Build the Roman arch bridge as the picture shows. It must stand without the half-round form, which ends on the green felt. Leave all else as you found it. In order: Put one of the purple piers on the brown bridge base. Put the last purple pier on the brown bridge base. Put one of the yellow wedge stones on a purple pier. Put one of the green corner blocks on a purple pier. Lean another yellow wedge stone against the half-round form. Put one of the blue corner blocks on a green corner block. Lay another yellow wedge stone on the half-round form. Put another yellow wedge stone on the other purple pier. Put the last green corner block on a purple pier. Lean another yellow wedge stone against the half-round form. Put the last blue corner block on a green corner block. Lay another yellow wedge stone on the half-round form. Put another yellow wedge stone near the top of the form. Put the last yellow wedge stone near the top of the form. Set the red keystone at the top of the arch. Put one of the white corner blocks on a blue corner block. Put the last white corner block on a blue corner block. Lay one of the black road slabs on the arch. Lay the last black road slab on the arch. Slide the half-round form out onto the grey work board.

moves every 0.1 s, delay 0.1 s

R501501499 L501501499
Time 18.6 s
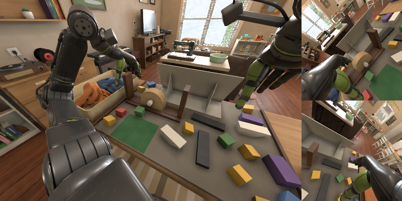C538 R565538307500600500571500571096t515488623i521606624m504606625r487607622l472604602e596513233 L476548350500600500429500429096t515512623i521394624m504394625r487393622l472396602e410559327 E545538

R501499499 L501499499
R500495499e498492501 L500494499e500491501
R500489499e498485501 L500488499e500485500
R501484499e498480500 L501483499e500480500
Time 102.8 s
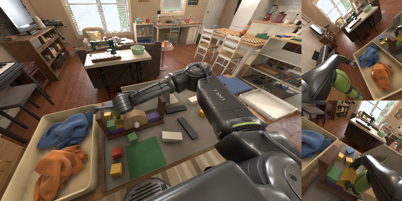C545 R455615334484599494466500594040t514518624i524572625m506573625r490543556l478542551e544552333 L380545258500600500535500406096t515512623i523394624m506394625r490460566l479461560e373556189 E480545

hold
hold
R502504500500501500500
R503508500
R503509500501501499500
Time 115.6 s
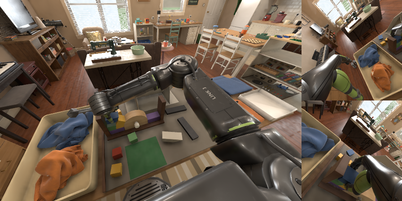C545 R446611331501600500466500594040t514518624i523572625m507572626r490543556l478542551e527546329 L381546258500600500535500406096t515512623i523394624m506394625r490460566l479461560e373557189 E480545

R497513497
R498510498
R499508499e494500498
R500506499e495497498
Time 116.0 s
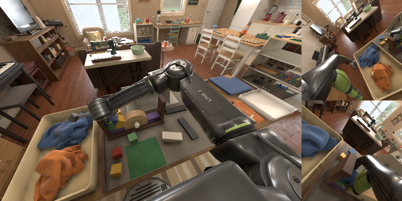C545 R445616330501600501466500594040t514518624i523572625m507572626r490543556l478542551e525548328 L381546258500600500535500406096t515512623i523394624m506394625r490460566l479461560e373557189 E480545

R501504499
R501502499t502519497i500492499m499491497
hold
hold
Rt501509499i500496500m500495499
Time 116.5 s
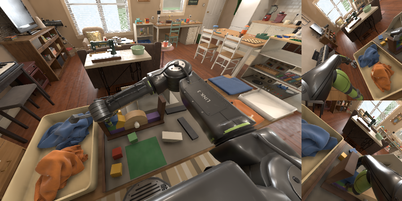C545 R445617330501600501466500594042t514516625i524574626m507574626r490543556l478542551e524548328 L381546258500600500535500406096t515512623i523394624m506394625r490460566l479461560e373557189 E480545

Rt499500500i499500500m501500500
Rt500498500i500502500m500502500
Rt500496500i500504500m500504500
Rt500491500i500511500m500512500r500499502l500499501
Rt500491500r500498506l501498505
Rt500495500r500499504l500499503
Rt501499500r500499503l501499505
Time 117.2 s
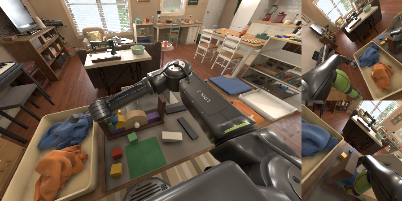C545 R445617330501600501466500594060t514509625i524583626m507584626r490541558l478541553e524548328 L381546258500600500535500406096t515512623i523394624m506394625r490460566l479461560e373557189 E480545

R501496500t501501500r500499505l501499504
R501487500
R510479502500499499500r500501503l500500502
R524475506r500500502l500500501
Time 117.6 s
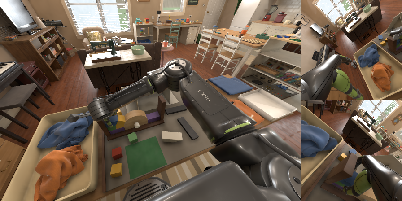C545 R445614330500600500466500594062t515508625i524585626m507586626r490540564l479539558e524547328 L381546258500600500535500406096t515512623i523394624m506394625r490460566l479461560e373557189 E480545

R538475510501498499500
R549479513501496498500e549479506
R555482514501495496500e554480503
R556484514501494496500e558484499
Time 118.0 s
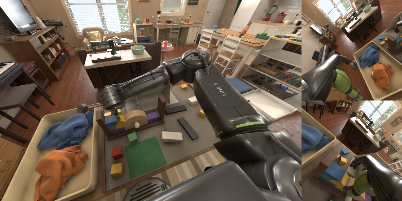C545 R460604334503600502463499593062t515508625i524585626m507586626r490540566l479539559e540540331 L381546258500600500535500406096t515512623i523394624m506394625r490460566l479461560e373557189 E480545

R556486514501494496500e558487494
R556486514501495496500
R556487514502495497500 L501500499
R557489515502494497500
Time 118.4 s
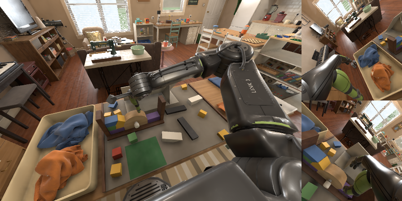C545 R484597341508600504455500589062t515508625i524585626m507586626r490540566l479539559e566535329 L380546258500600500535500406096t515512623i523394624m506394625r490460566l479461560e373557189 E480545

R558492515501494496500e559501475
R558494515501495496500e556504471
R558498514502495497500e553510467
R558502514502495497500
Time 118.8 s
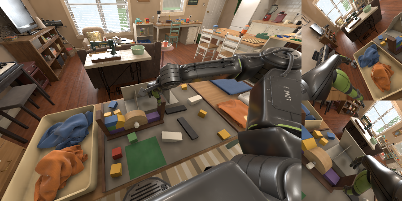C545 R508592348512599508447500585062t515508625i524585626m507586626r490540566l479539559e592537319 L380546258500600500535500406096t515512623i523394624m506394625r490460566l479461560e373557189 E480545

R558506513502494497500
R557510512502494496500
R557515511502495496500
R556520510502495497500
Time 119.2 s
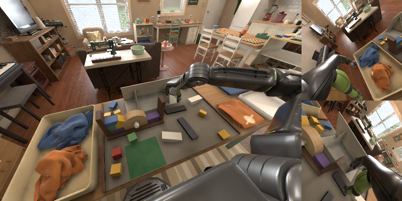C545 R537595354517598513440500580062t515508625i524585626m507586626r490540566l479539559e616549298 L380546258500600500535500406096t515512623i523394624m506394625r490460566l479461560e373557189 E480545

R554525509503494497500
R552528507503494497500
R551531506502495497500
R550533505502495497500e511513467
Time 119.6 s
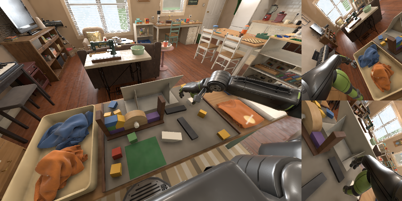C545 R557604358519597517434500575062t515508625i524585626m507586626r490540566l479539559e623555284 L380546258500600500535500406096t515512623i523394624m506394625r490460566l479461560e372557189 E480545

R548535505503494497500e507513473
R546536505503494497500
R542535503503495497500
R536531502502496498500
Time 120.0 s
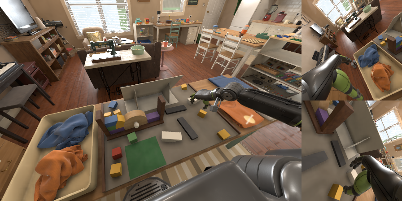C545 R579619361521595522428500569062t515508625i524585626m507586626r490540566l479539559e627560273 L380546258500600500535500406096t515512623i523394624m506394625r490460566l479461560e372557189 E480545

R527524502502497498500
R518517501502498499500
R509510500501498499500
R503505500
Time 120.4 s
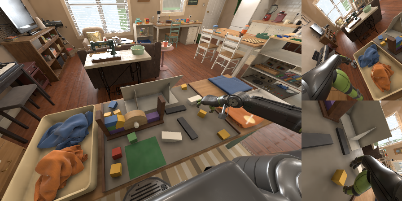C545 R591629361522594526425500566062t515508625i524585626m507586626r490540566l479539559e628560270 L380546258500600500535500406096t515512623i523394624m506394625r490460566l479461560e372557189 E480545

hold
hold
hold
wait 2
R498501501
